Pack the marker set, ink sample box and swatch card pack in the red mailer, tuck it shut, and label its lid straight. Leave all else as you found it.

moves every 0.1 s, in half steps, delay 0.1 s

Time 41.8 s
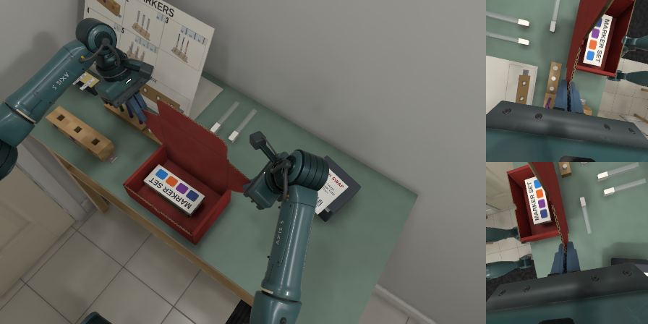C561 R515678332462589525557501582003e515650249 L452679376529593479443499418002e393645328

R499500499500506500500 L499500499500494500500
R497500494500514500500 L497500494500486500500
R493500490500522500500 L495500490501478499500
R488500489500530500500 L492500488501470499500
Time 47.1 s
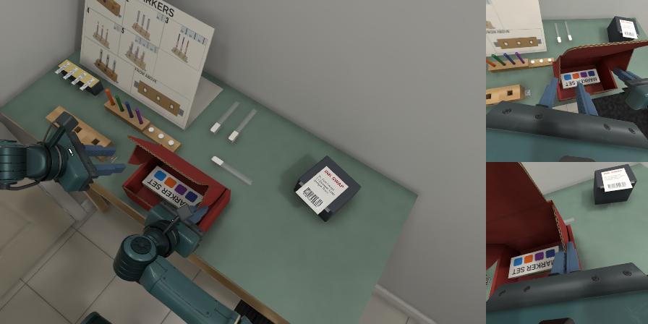C561 R490686323547559566580502440002e523661240 L445666341557571541555504417038e345656327

L516454515502536507500
L519456515502538507508
L522456515502538507500
L525460515500536506508
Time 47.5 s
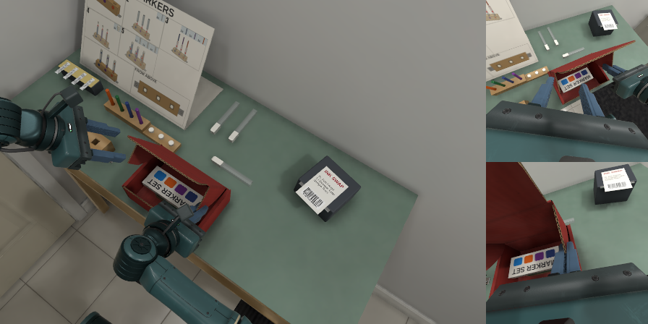C561 R490686323547559566580502440002e523661240 L448656344562574525530507405053e349652329

L529464516502536504500
L533466517503536506510
L537470516503538506500
L542478514502536504506
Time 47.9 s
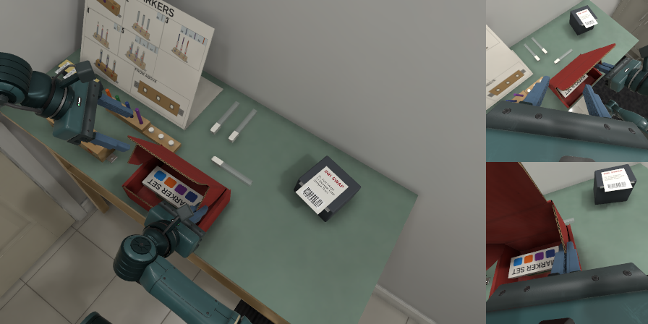C561 R490686323547559566580502440002e523661240 L454648347563577508503508400070e359649331

L550486514502536504500
L556494511503536506500
L560506506504538504500
L561520502503536503500
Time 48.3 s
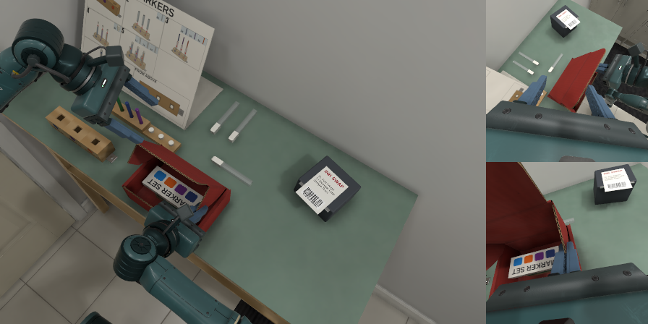C561 R490686323547559566580502440002e523661240 L464644350561579491475509404076e375644332

L561534493502534504500
L556542487502534504500
L538540483503526503500
L516534480501516501500
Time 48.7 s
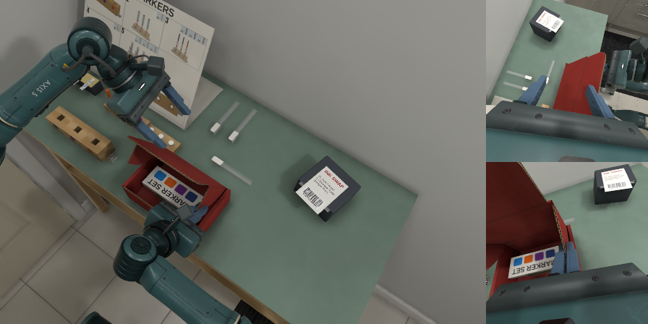C561 R490686323547559566580502440002e523661240 L477651349554581476449508414076e391642329

L495528476497508503500
L485528475495502506500
L482530478495500506500
L484536479492500506500
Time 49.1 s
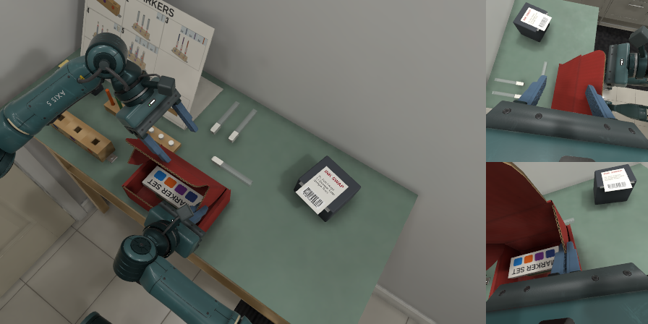C561 R490687323547558566580502440002e523661240 L478657344550582471443506418075e391646329

L485542481490500507500
L487542482490500507500
L488542486489502509500
L494542492486502512500
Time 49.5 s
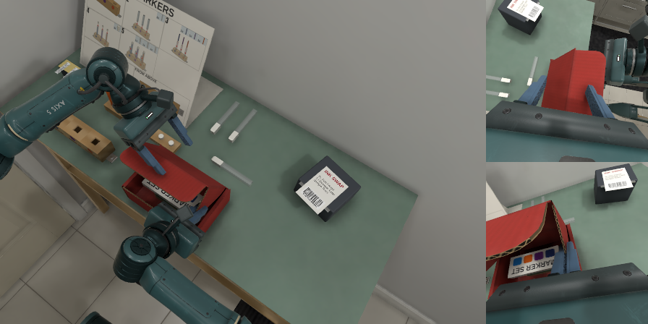C561 R490687323547558566581502441002e523662240 L475663340547582467443499418075e388651330

L499546499485500513500
L502546504485500513492
R504496501499502499500 L505544507486500512500
L506540511486500512485
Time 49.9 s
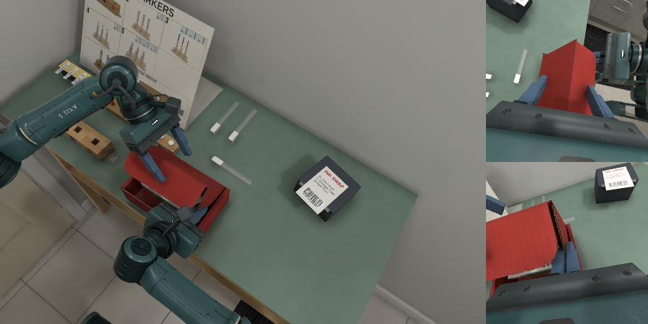C561 R490687323546559566581503441002e523662239 L474670339541581458443486419075e392654329

L507532510488500510500
L505524507490500507500
L502514504496500504500
hold
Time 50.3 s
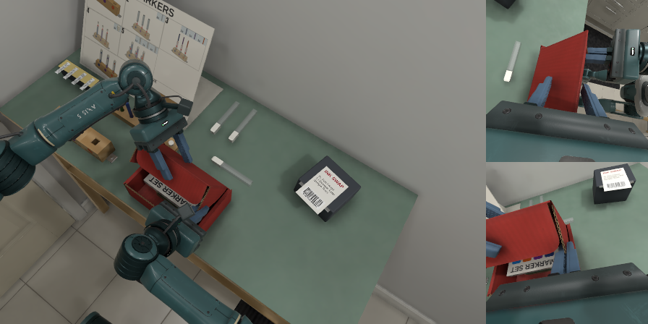C561 R491687323548559565580501440002e523661240 L476677341534578448444473422057e398653327

L500506503500498503497
L501506501501498501496
L500504500
hold
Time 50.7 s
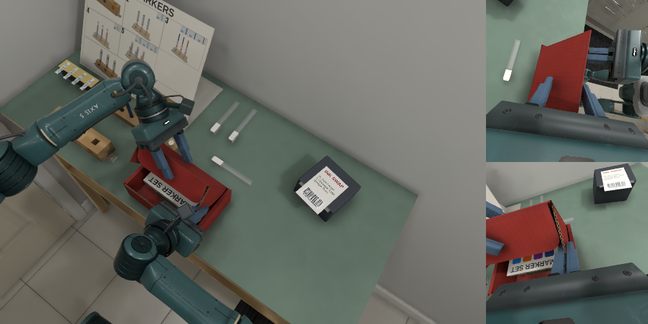C561 R491687323547559565580501440002e523661240 L476678341534578448445472422054e399653326

L500504500499500501500
hold
hold
R500500500501500499512 L500504500500500500503
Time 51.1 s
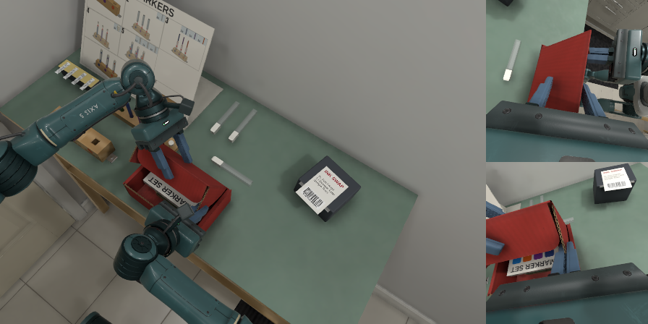C561 R491687323547559565580501440002e523661240 L476678341534578448445472422054e399653326

hold
hold
L500504500500500500497
R499500499
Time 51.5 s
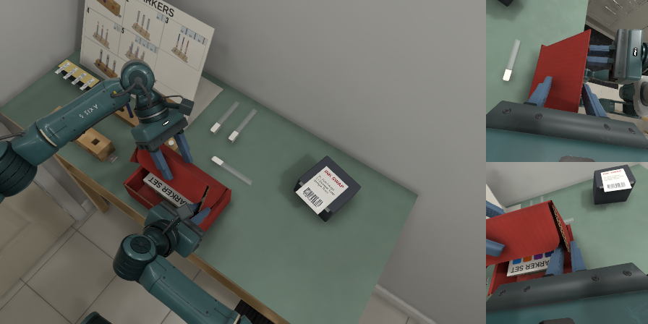C561 R491686323548559565580501440014e523661240 L476678341534578448445472422057e399653326

R488496486e501484501
R478492471e504466501
R470490459501500501500e504452501
R471490452500498506503e508452494
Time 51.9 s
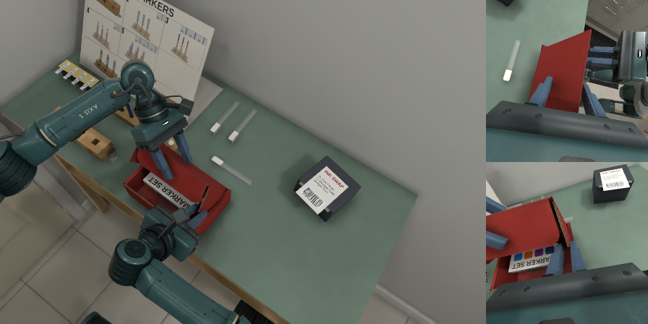C561 R488686320548559566580501440014e523658240 L476678341534578448444472422055e399654327

R497494456502496515500e531474463 L499506499506500497500
R528500466505492527500 L497510494512500492500
R550504475507490534500 L491516489518500489500
R562506481510490536500 L490522485522500485500
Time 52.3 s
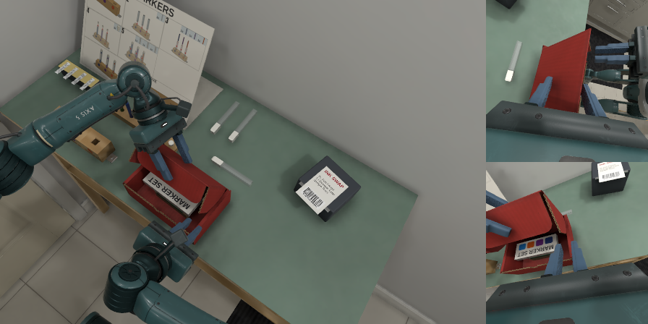C561 R487684311539562569582511443017e529652232 L475678341536579451444477421055e395655328

R567506483511490535500 L487526482526500481500
R572504487511492535503 L487530482527500479500
R579506491514492535500 L488532483529500480500
R583506495514494535500 L490532485529500480500
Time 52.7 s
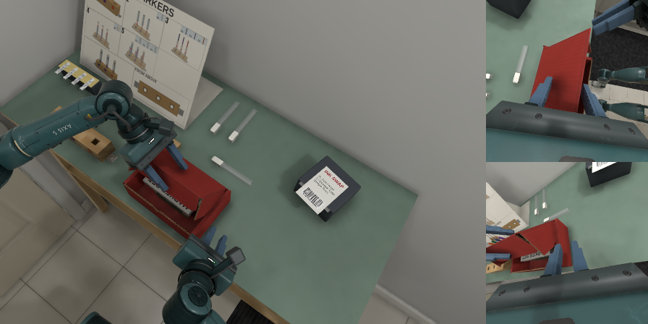C561 R501685307517564575579537451020e540657208 L473682337548582467442501418055e381662330

R588508499517496535500e507502416 L491534486529500480500
R591508505518498533504 L491534489526502481500
R594510511520500532500 L493536490526502481500
R594512516522504532500 L494534492523500484508
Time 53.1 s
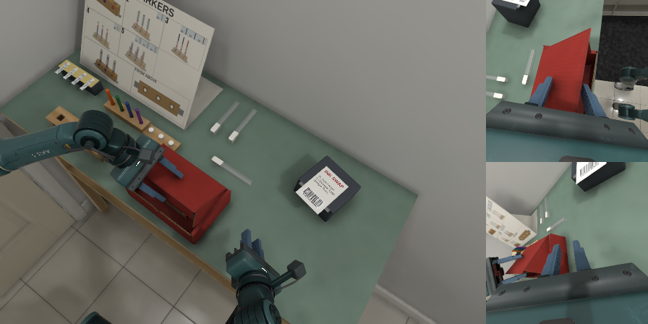C561 R520687307499556583568561459024e542659189 L471688335560579485445528422055e368668330

R587514524524508530500 L494522492504500498500
R579516527522510529500 L494508492482500513511
R566516529522510529500 L494500492471500522500
R558516529524510527500 L494498492471500522506
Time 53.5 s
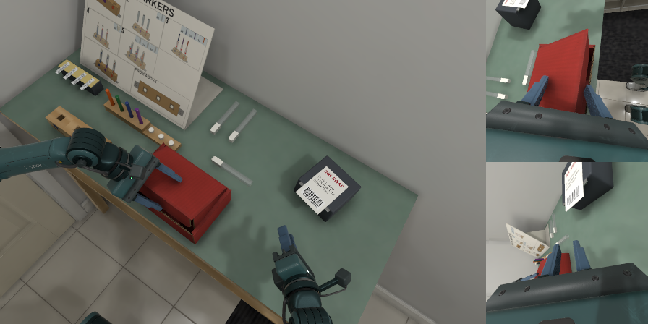C561 R538690311491541591550581468024e541663186 L469692333563577489445533423073e364671329

R548518528524510527500 L494498492473500521500
R539520525522508529500 L494498492474500519503
R529518524522506529500 L494500492478500515500
R525516523521506530500 L495506493483500512500
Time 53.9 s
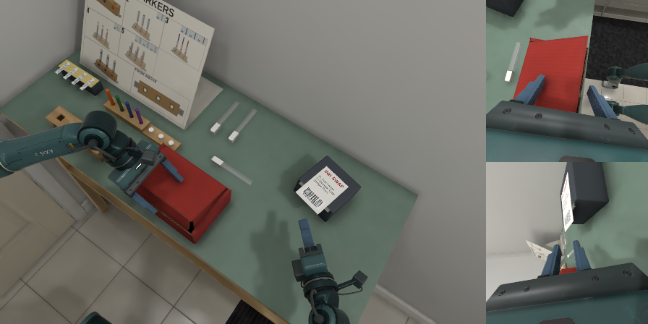C561 R549693317490523597529594481024e538677191 L468691331551581473442509419083e371668330

R522514520521504530500 L497514494
R518512516519500526500 L497522494
R512512511515500522500 L497528494
R507506510510500515500 L498526496
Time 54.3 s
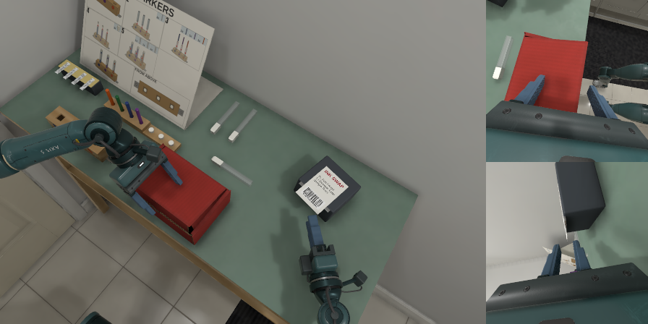C561 R554697322489506599508600495024e530692198 L468693330547582467442501418082e372669330

R503502506506500508500 L498524496
L500516497
L500498500
R500500500 L502478504499498501480
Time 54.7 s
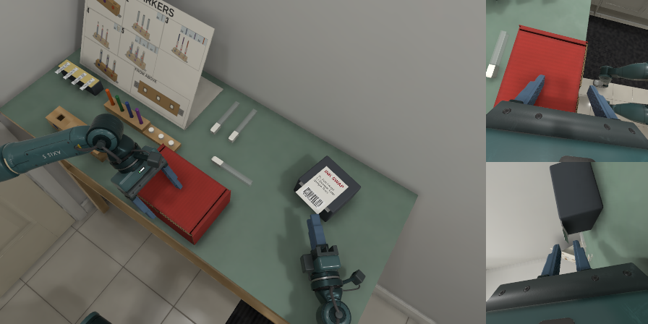C561 R555697323489500599500600500024e527695201 L467697330547582467442501418082e371671329

L508458521499490501500
L511450541500482500460
L516456559500474500462
L520464567500470500460
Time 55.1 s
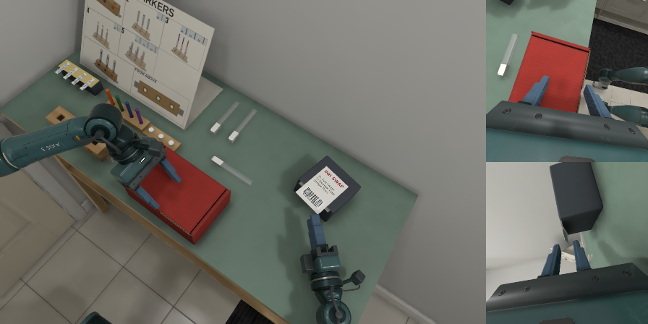C561 R555697323489500599500600500024e527695201 L469690334549582470448500415063e373667330

L520468567500470500460
L517472562501472499460
L513480550501478499463
L510486534500486500500
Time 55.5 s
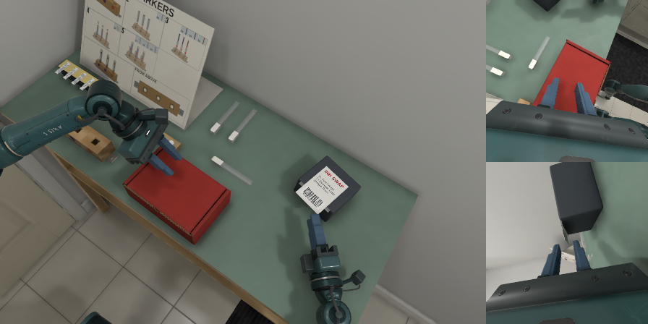C561 R555697323489500599500600500024e527695201 L472683346554582479465499406032e377662331

L505492515
L502498504
hold
hold
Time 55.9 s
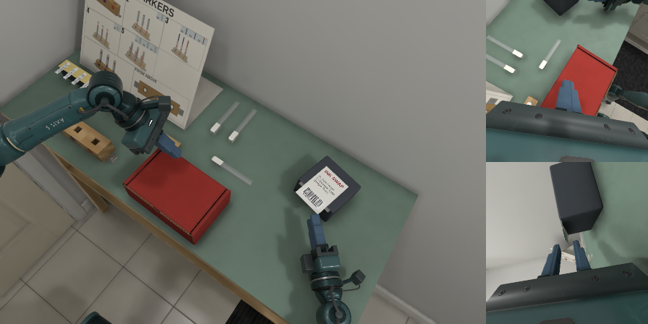C561 R555697323489500599500600500024e527695201 L474681352555582484473499404000e379660331

R499500516
R497498530
R496498540 L499500501500498500500
R497498538
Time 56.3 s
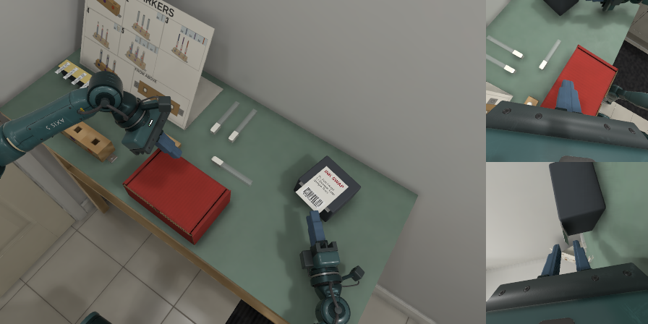C561 R555697325489500599500600500024e527695204 L474681352555582484473500404000e379660331

R497500533
R498502523
R499500513
hold
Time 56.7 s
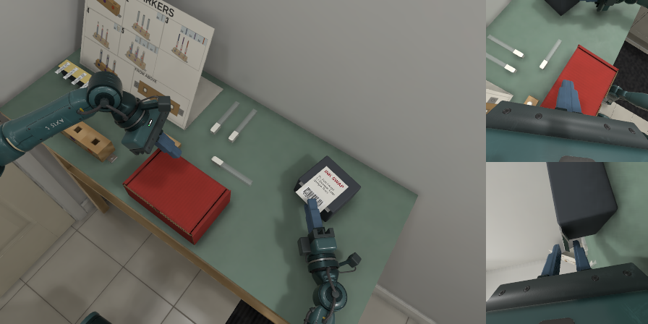C561 R554697333488500599500600500024e525693211 L473681352555582485474500403000e379660331

hold
hold
R500502500500500500476
hold
hold
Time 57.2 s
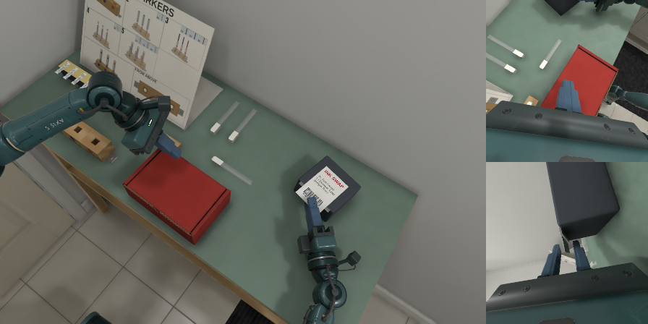C561 R554697333489500599500600500020e525693212 L473681352555582485474500403000e379660331

hold
hold
hold
R500492500
